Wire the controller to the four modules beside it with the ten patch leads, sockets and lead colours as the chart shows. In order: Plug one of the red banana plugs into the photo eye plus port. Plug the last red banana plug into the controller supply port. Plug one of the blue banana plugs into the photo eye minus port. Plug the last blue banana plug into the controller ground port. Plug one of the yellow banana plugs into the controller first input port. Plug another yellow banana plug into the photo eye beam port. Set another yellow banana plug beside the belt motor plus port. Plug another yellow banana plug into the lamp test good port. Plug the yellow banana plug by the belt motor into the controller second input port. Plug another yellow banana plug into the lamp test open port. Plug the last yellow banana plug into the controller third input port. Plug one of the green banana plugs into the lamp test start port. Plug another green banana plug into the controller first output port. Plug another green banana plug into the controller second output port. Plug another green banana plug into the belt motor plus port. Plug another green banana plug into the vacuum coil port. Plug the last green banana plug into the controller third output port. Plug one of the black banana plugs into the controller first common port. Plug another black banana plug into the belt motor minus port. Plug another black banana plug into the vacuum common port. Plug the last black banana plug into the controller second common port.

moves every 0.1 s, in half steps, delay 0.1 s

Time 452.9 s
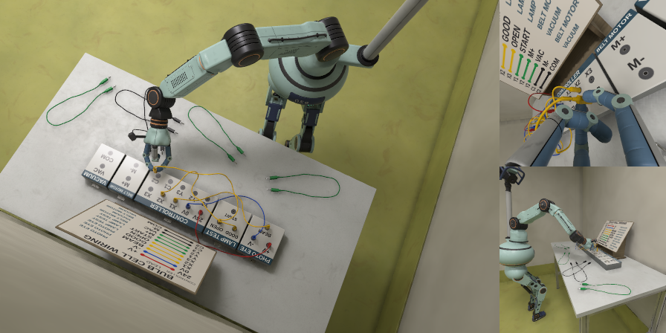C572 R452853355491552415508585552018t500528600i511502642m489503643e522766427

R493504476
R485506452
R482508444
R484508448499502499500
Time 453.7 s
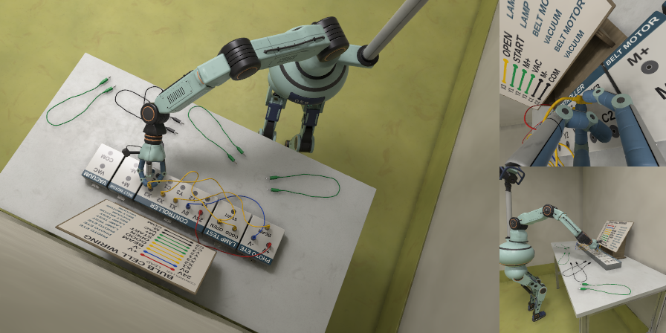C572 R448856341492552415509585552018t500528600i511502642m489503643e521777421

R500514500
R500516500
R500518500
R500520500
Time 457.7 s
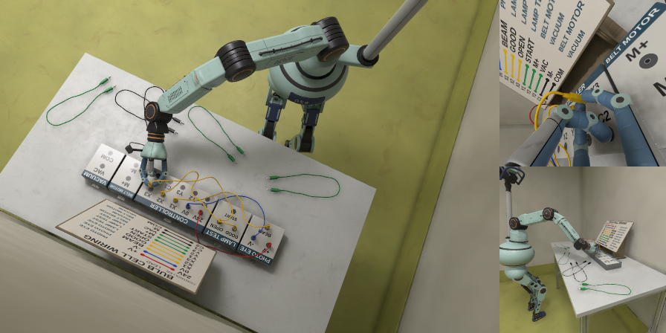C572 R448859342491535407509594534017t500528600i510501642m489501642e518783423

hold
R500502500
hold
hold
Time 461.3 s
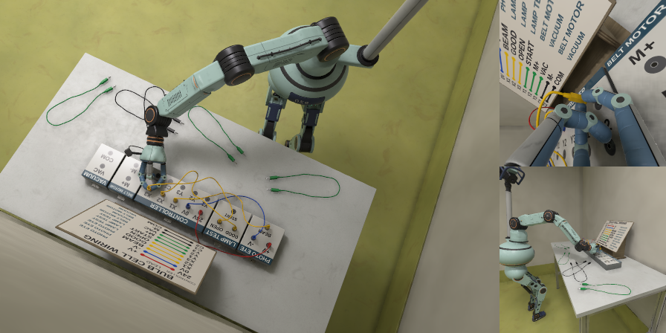C572 R447860340490532406509595531016t500528599i511501642m490502642e517786422

hold
R500504500
R499508501
R499512501
R500514500
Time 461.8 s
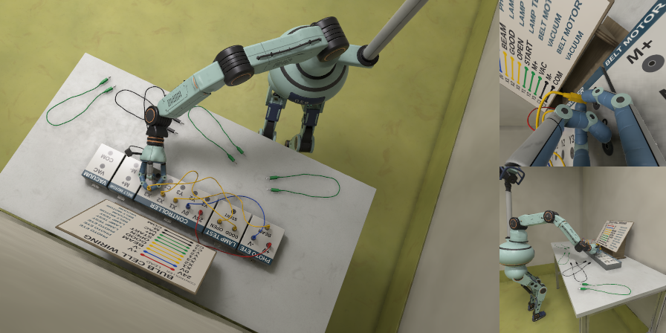C572 R447862340490532406509595531016t500527600i511501642m490502642e517787422

R501516501
R501516501
Rt500500499
Rt500500496
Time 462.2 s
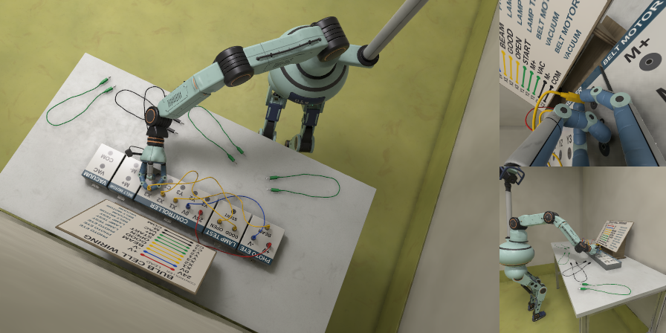C572 R447863340490531406509595531016t500527599i511498640m490499641e517789422

hold
Rt500500495
hold
R500494500t500501499i487504495
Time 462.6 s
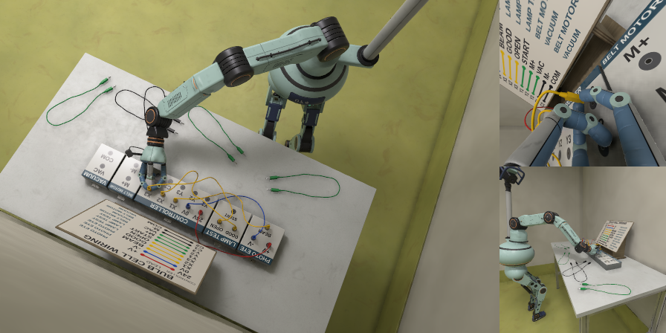C572 R447863340490532406509595531016t500526594i511497640m490498640e517789422

R501476501
R506466520
R515466545
R520482556
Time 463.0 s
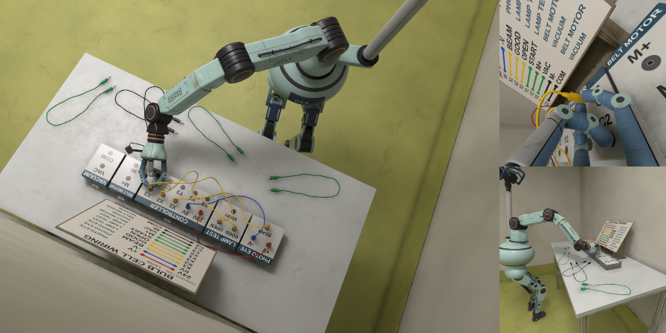C572 R448858344490532406509595531016t500527594i511500641m490502641e518784423

R520498556
R513504538
hold
hold
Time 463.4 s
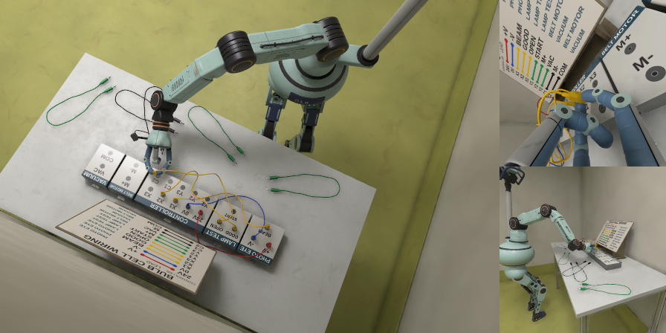C572 R452857354490532406509595531016t500527594i511500641m490502641e518776427

hold
hold
R494502477
R487506456
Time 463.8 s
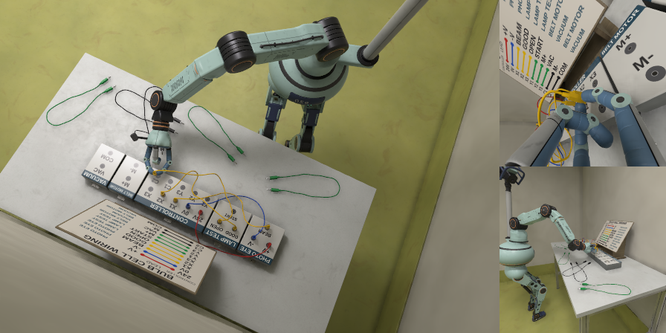C572 R451857353490532406509595531016t500527595i511500641m490502641e518776428

R484510448
R484510454
R490512465
R493512476
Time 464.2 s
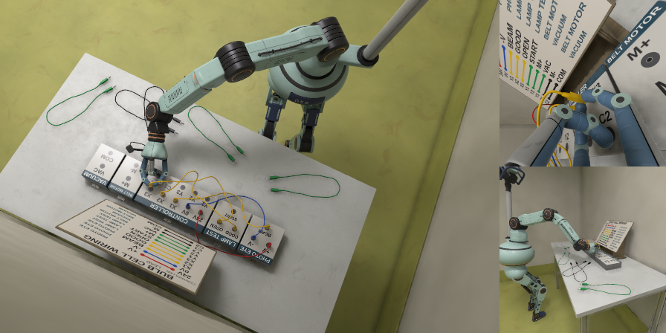C572 R448859342491532406509595531016t500527594i511500641m490502641e518783423

R497508486
hold
hold
hold
hold
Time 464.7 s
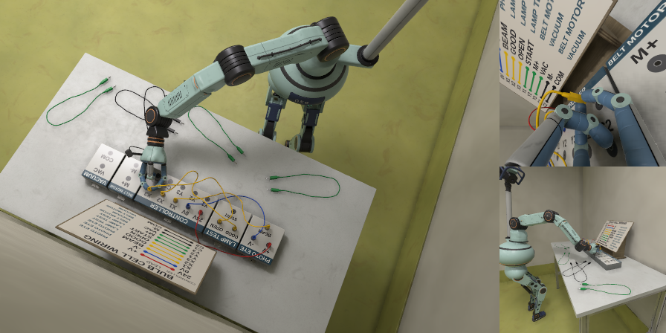C572 R448860340490532406509595531016t500527595i511500641m490502641e518786422

hold
R499500501
hold
R499502501
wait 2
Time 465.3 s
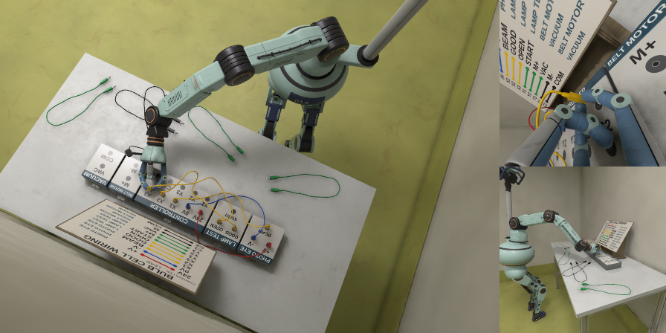C572 R448861340490532406509595531016t500527594i511500641m490502641e517787422

hold
R500504500
R500508500
R500512500
R500514500
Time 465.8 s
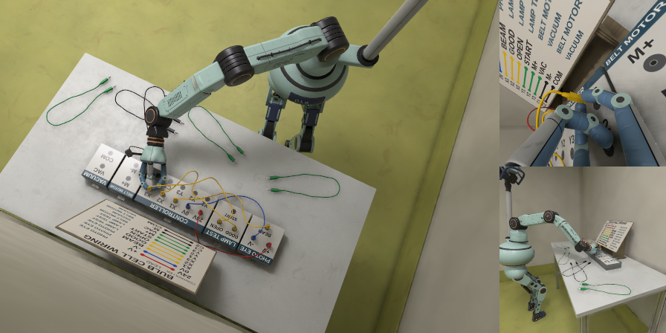C572 R448862340490532406509595531016t500527595i511500641m490502641e517788422

R501516501
R501516501
R500514500
Rt500499506
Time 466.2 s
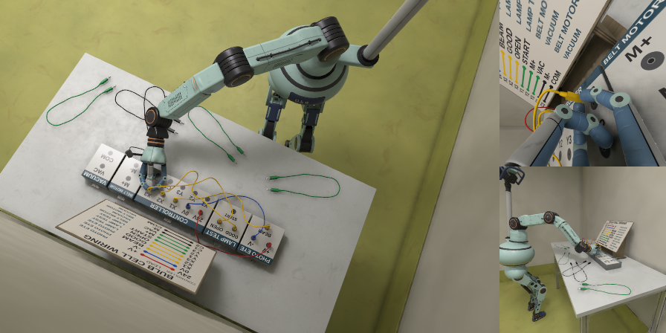C572 R448863340490531406509595530016t500527594i510498641m490499641e517789422

Rt500498509
Rt500498511
R500510500t500498511
R501494499t500500508
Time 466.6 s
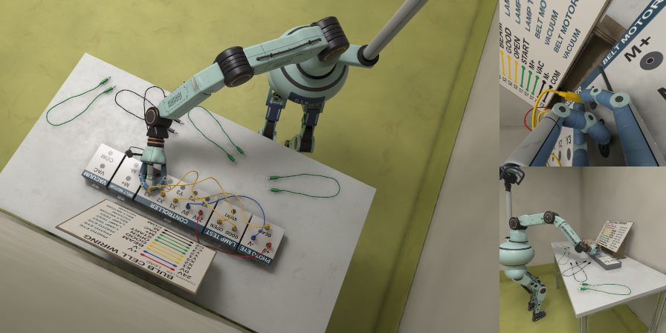C572 R447863340490532406509595531015t500525599i510498641m490499640e517789422

R501476501500500500500t500502499
R507466521t500503494
R515470545i487500493m513498493
R519486558
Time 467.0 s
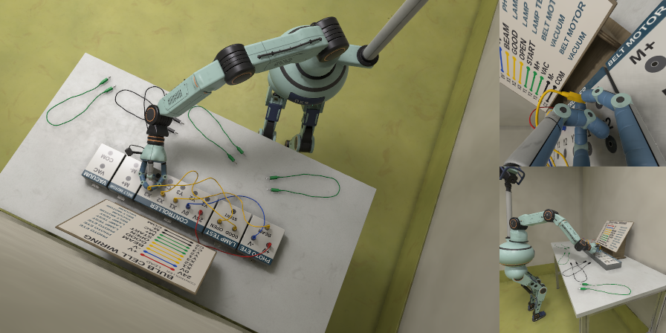C572 R448859342490532406509594531016t500526602i511500641m490501641e518783423

R518500556
R513504535t500500501
hold
hold
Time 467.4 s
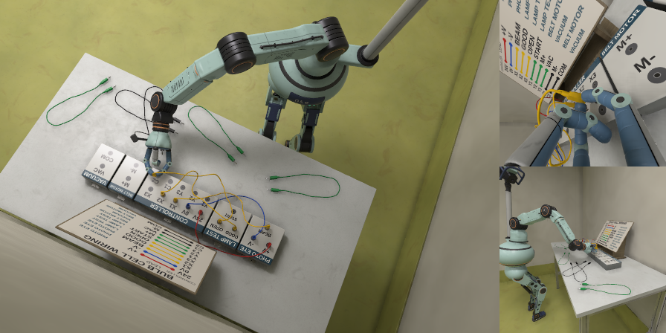C572 R452858353490532406509595531016t500528600i511500641m490501641e518776427

hold
hold
R500476500503498503500
R500456500507498507500
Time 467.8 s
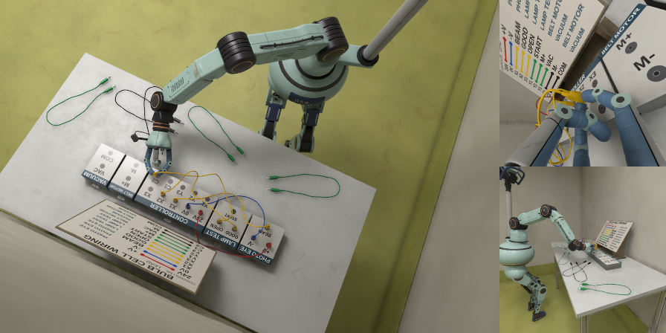C572 R452858353490532406509595531016t500527601i511500641m490501641e518777427

R500460500514496517500
R500478500522492524500
R496488496524490527500
R493494496526490528500
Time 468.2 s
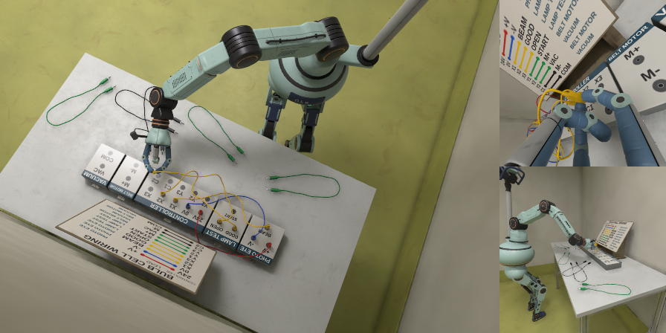C572 R452850353489540409497591541016t500528600i511500641m490501641e521768427

R493496496526490528500
R493498496526488525500
R491502494526486525500
R491504494526486525500
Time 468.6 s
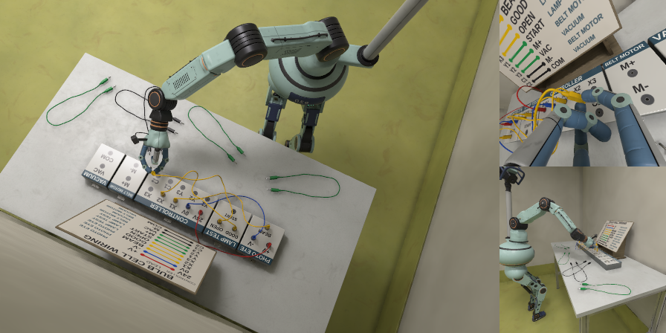C572 R450850352486554417475579556016t500527601i511500641m490501641e524763425

R493502496527486524500
R493502496527486524500
R493504496527486524500
R493504496529484522500
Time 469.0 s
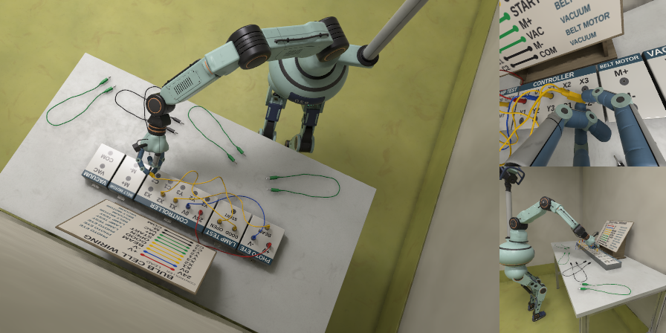C572 R448851351483567428455560566016t500527600i511500641m490501641e527762423

R493504496527482521500
R494504494526482519500
R493506496527482518500
R493504496529480519500
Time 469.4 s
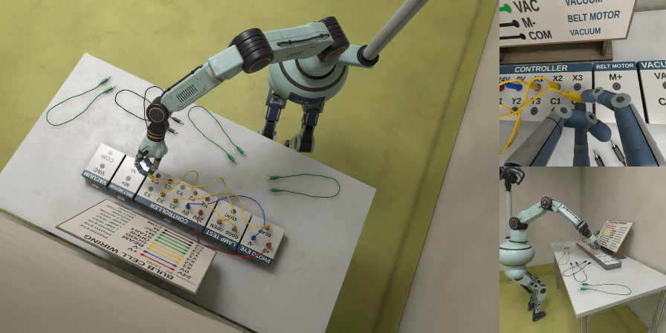C572 R447852351480578440438537569016t500528600i511500641m490501641e528762419

R494504494528480517500
R494504494528480517500
R494506494528480517500
R494506494528480514500
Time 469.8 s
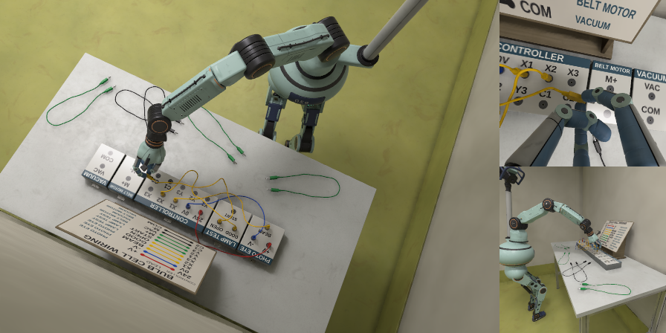C572 R445854350477586455424514564016t500527601i511500641m490501641e529764416

R493506496528478514500
R494506494528478514500
R494506494528478511500
R494508494530478510500
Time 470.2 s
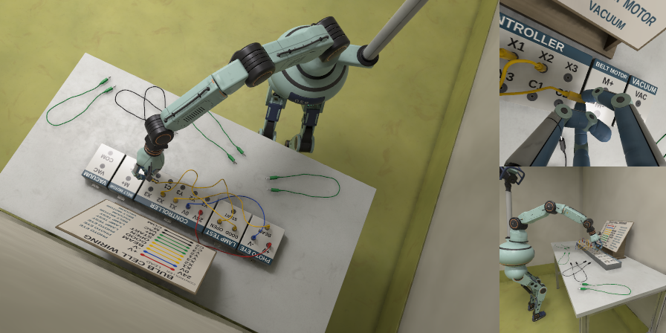C572 R444855349474592470415492551016t500528600i511500641m490501641e530769411

R493508496530478510500
R496508496530476510500
R497510494530476507500
R496512496530478507500
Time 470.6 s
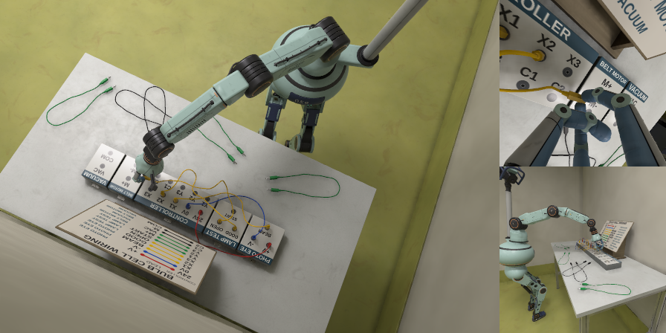C572 R443857349471595486408477532016t500527601i511500641m490501641e530777407

R499514496528478505500
R500516497527480504500
R500526500517488503500
R500534500507496501500
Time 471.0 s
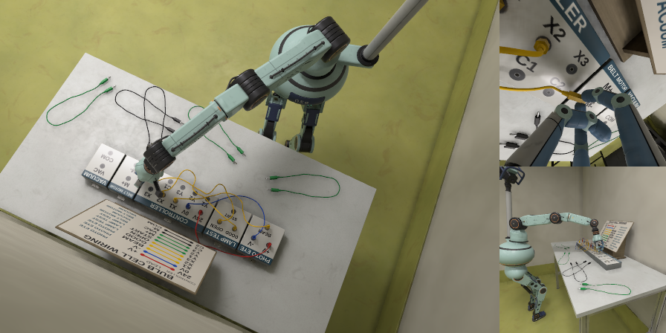C572 R442860349468595501406468510016t500527600i511501641m490501641e529793403

R500522500
hold
hold
hold
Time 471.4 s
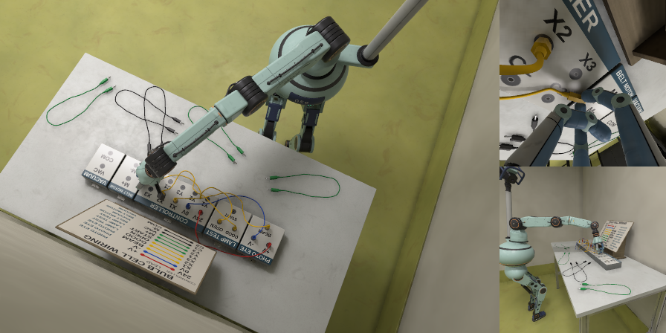C572 R442864349468595504406467507016t500528600i511500641m490501641e529799402

Rt500501502i506504500m495503500
Rt500501501i506504499m494504499
Rt500500498i506503499
Ri507505500m493505500
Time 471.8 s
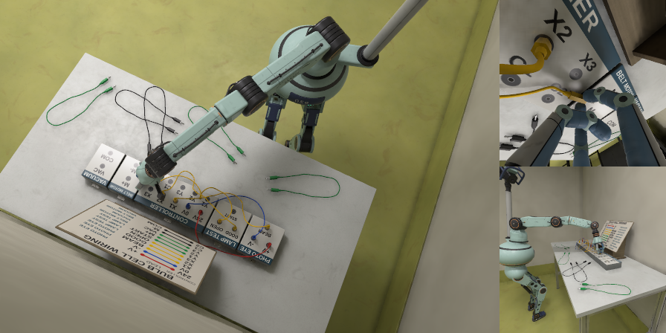C572 R442864349468595504406468508022t500528602i515503640m486504640e529799402

Ri507507504m492507504
Ri503505504m496505504
Ri499503503m500502503
Rt500500501i499502503m501501503
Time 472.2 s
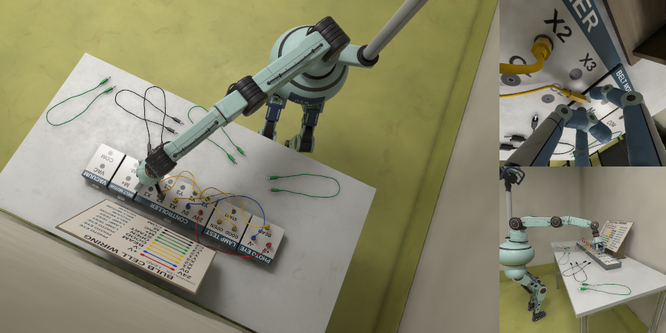C572 R442864349468595504406467508033t500528599i520510644m480510644e529799402

hold
Rt500500502m500501502
Rt500500502
hold
R500496500
R500476500500502503500
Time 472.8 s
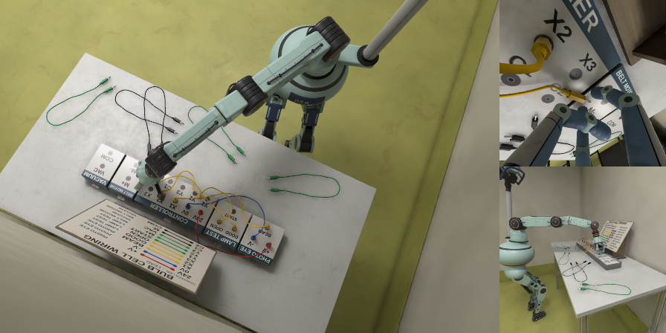C572 R442864349468595504406467508033t500528602i520511646m480511647e529799402

R503458500500504508500
R510460498503510517500
R518478496506514525500
R527496493505516530500t500501501
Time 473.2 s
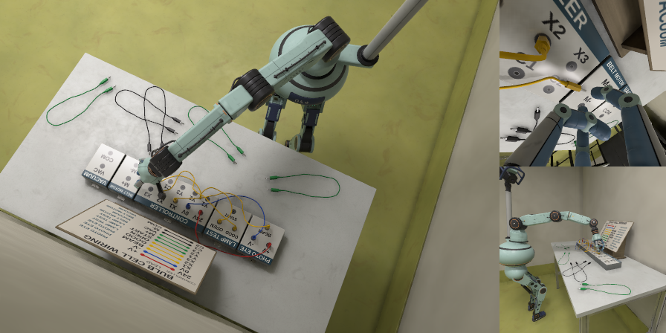C572 R443857349459591507410459512033t500528602i520511646m480511647e532786401

R531506494503514528500
R520506497503508517500
hold
R500500500
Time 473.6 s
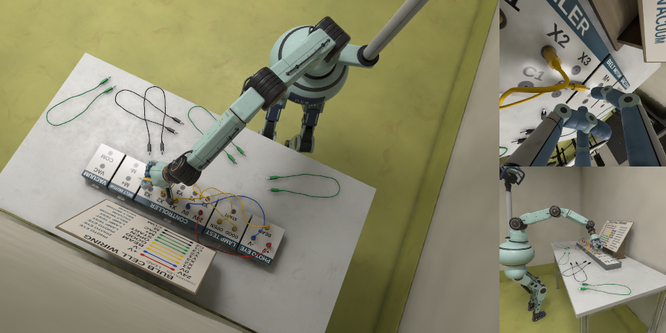C572 R448858348446583513419445518034t500529603i520511646m480511647e540776397

hold
hold
hold
R499522501500496500500
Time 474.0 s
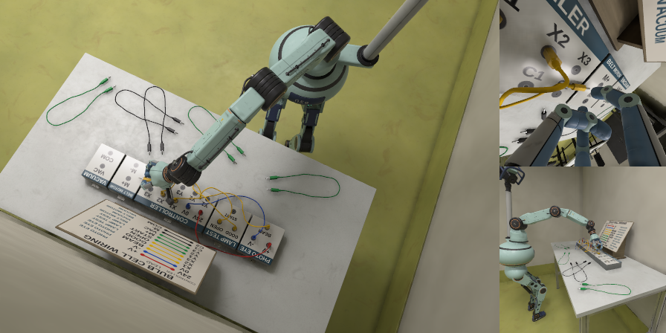C572 R448858348446583513419445518034t500529603i520511646m480511647e540776397

R499542501500492500500
R499542501
R500530500
R500516500
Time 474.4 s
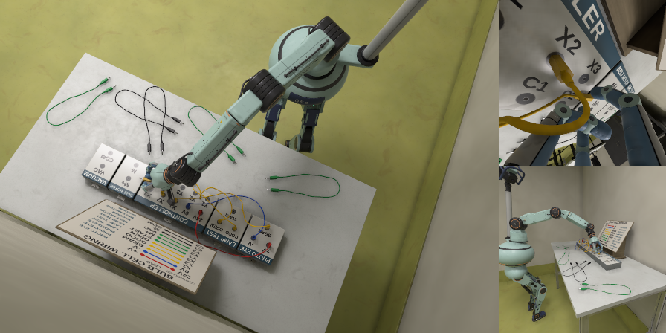C572 R447865348446583511418445516034t500529603i520511646m480511647e539778397

hold
Ri500500501
hold
Rm507496500
Rm513492493
Ri494496501m513492494
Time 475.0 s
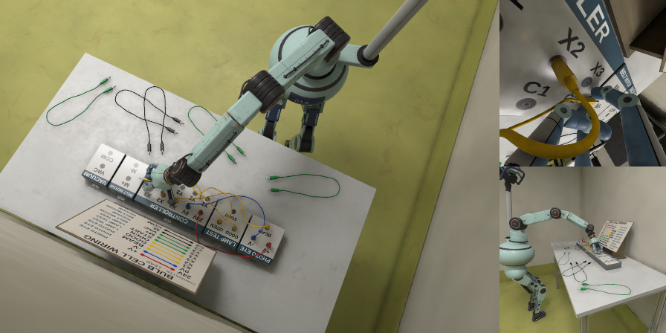C572 R447866348446583511418445516033t500529603i520511647m481511647e539779396

Ri487492494m504497500
Ri499499499m510494495
Ri493495499m512493491
Ri487492493m512494492
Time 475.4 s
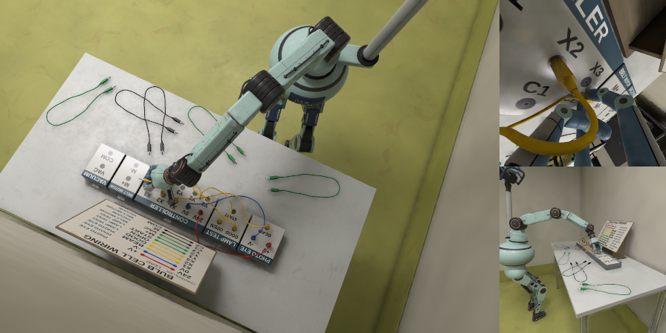C572 R447866348446583511418444516021t500529603i515509646m491504644e539779396

Ri486493492
Rt500499497i487493492m508502497
Ri489494493
Ri489493494m508504498
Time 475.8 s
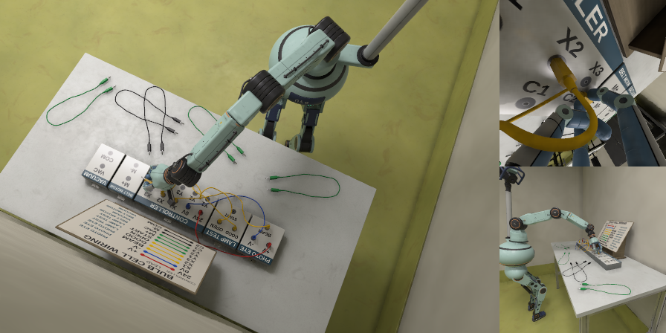C572 R447866348446583511418444516018t500529602i515508645m494498640e539779396

hold
hold
R500490500
R500474500
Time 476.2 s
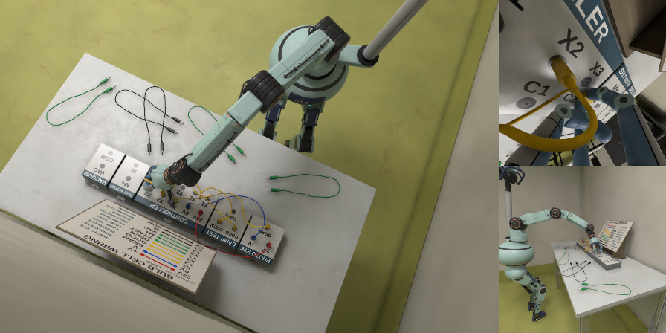C572 R447866348446583511418444516018t500528600i515507645m494499640e539779396

R499458501t500501502
R499450501
R499446499
R500454500t500499498
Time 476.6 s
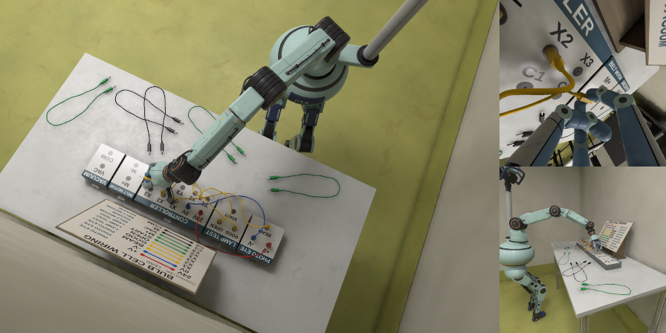C572 R447858348446583511418444515018t500528602i515506645m493499641e540774397

R500472500i489496495
hold
hold
hold
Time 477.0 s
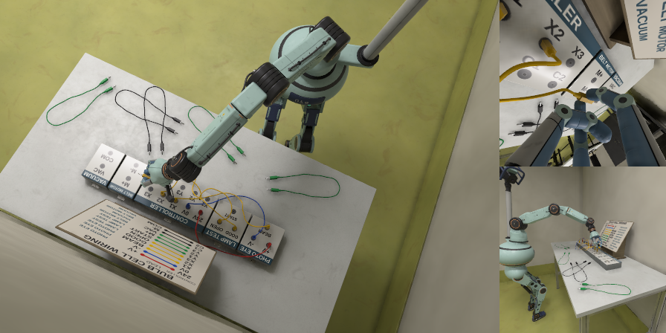C572 R447851348446583511418445515018t500528600i514506645m493499641e540771398

Ri492499500m510503499
Rt500500501m512506499
Rm512506499
Rt500501502i491497498m512506499
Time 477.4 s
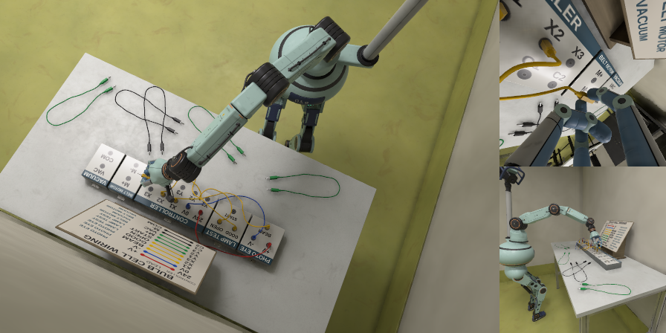C572 R447851348446583511418445515018t500528600i515509648m494501644e540771398

Rm513504497
Rt500500498m515501493
hold
hold
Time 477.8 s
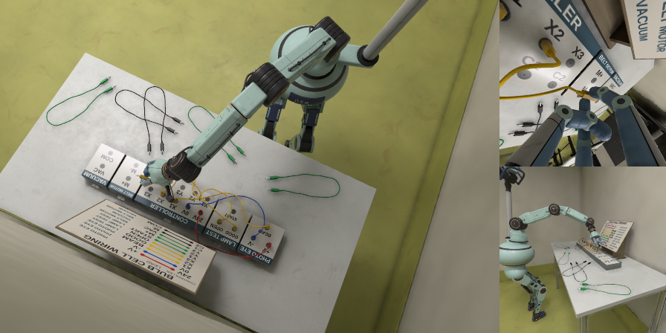C572 R447851348446583511418445515021t500528601i518510650m497506646e540771398

hold
Ri501504498m492504501
Rt500500501i504507499m494503500
Rt500500502i504508499m494503500
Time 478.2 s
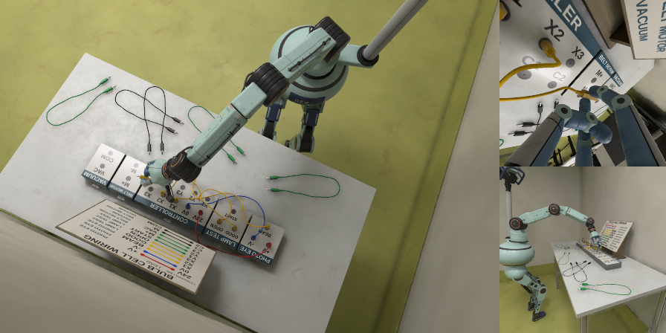C572 R447851348446583511418445515021t500528599i519509650m497506646e540771398

Ri505504499m493503500
Rt500500502i500498497m492502500
Ri498496498m491503501
Rm492502501
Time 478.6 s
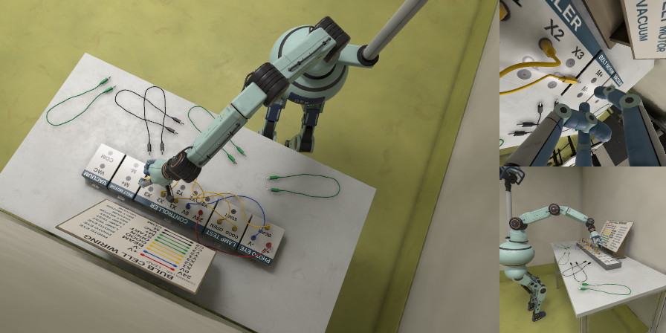C572 R447851348446583511418445516031t500528601i522514647m487510646e540771398

hold
Ri499499500
hold
hold
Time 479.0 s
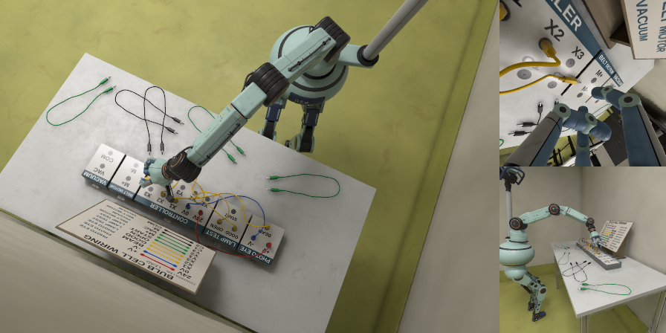C572 R447851348446583511418445516033t500528602i520512647m481512647e540771398

R500514500
R500528500
R500530500
R500526500
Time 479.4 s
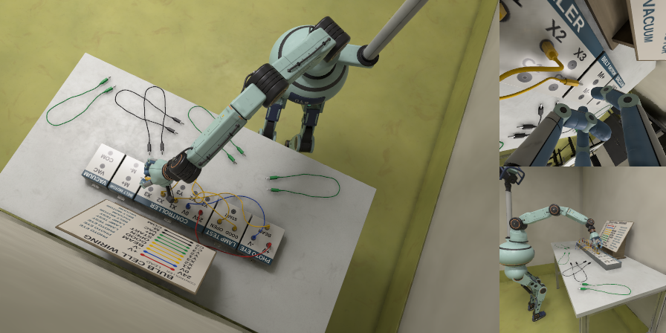C572 R447854348446583511418445516033t500528602i520512647m480512647e540773398

R500514500
R500504500
hold
hold
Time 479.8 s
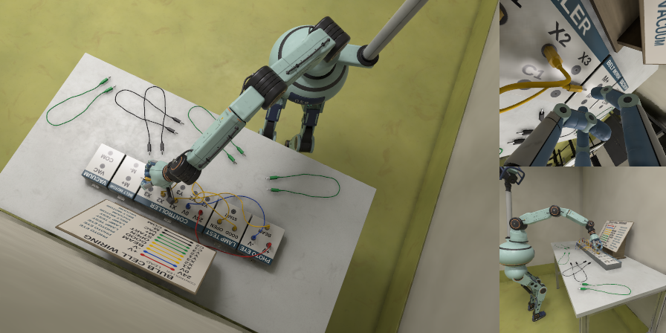C572 R447858348446583511418445516033t500528602i520512647m480512647e540775397

R509520503500496500500
R513540504500494500500
R511540503
R504530501
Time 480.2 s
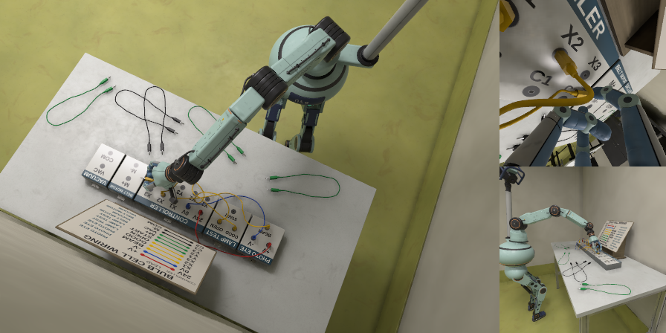C572 R449863349445583510418444513033t500528602i520512647m480512647e540774397

R500518500
R500508500
hold
hold
